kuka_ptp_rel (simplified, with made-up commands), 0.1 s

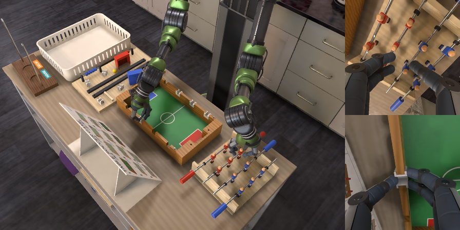R joints -28 35 52 -26 -50 -140, 679 59 941, 6 1 -100, -100 2 -6, 13, tips 0 -16 145, 12 14 146, -12 15 147. L joints 28 28 78 -36 -103 -104, 537 524 1021, -1 -10 -99, -41 91 -9, 23, tips 0 21 145, 12 -20 147, -12 -20 147. Torso joints 763. Base. Camera 1176 781 2056, -43 -44 -78, -72 69 1

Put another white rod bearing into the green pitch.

R: GRIP(16.7)
R: SET_thumb({thumb_x 0.0, thumb_y -1.6, thumb_z 0.4})
R: SET_index({index_x 0.0, index_y 2.3, index_z 0.3})
R: SET_middle({middle_x 0.0, middle_y 2.4, middle_z 0.3})
L: GRIP(23.7)
